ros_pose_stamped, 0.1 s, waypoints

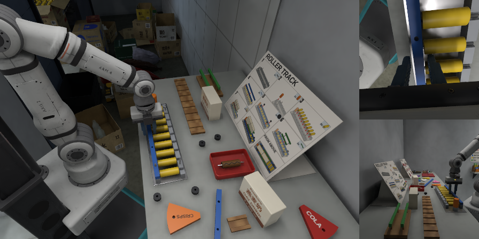R 275 -148 47, 0 0 -100, 73 -69 0, 28. Base. Camera -152 -588 683, 60 41 -69, 56 -83 -1
pose: {position: {x: 0.2753, y: -0.1485, z: 0.0472}, orientation: {x: 0.918, y: 0.397, z: 0.000, w: 0.000}}
gripper: {position: 0.0284}
base: {forward: 0.0000, left: 0.0000, turn_left: 0.000}

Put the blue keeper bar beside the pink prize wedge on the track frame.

pose: {position: {x: 0.2753, y: -0.1486, z: 0.0473}, orientation: {x: 0.918, y: 0.397, z: 0.000, w: 0.001}}
gripper: {position: 0.0337}
base: {forward: 0.0001, left: -0.0001, turn_left: 0.000}
